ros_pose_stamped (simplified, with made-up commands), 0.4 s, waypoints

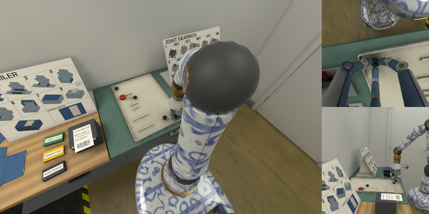R 315 -128 29, 0 0 -100, 64 77 0, 19, tips 0 -18 147, 15 9 147, -15 9 147. Base. Camera 6 118 613, 54 -27 -80, -45 -89 0
pose: {position: {x: 0.3150, y: -0.1277, z: 0.0293}, orientation: {x: -0.339, y: -0.941, z: -0.002, w: 0.002}}
gripper: {position: 0.0192}
thumb: {thumb_x: 0.0000, thumb_y: -0.0177, thumb_z: 0.1468}
index: {index_x: 0.0154, index_y: 0.0087, index_z: 0.1465}
middle: {middle_x: -0.0151, middle_y: 0.0086, middle_z: 0.1468}
base: {forward: 0.0000, left: 0.0000, turn_left: 0.000}

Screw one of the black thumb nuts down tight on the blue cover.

pose: {position: {x: 0.3149, y: -0.1273, z: 0.0353}, orientation: {x: -0.339, y: -0.941, z: -0.002, w: 0.001}}
gripper: {position: 0.0193}
thumb: {thumb_x: 0.0000, thumb_y: -0.0177, thumb_z: 0.1470}
index: {index_x: 0.0148, index_y: 0.0086, index_z: 0.1472}
middle: {middle_x: -0.0154, middle_y: 0.0087, middle_z: 0.1469}
base: {forward: 0.0003, left: -0.0001, turn_left: 0.000}
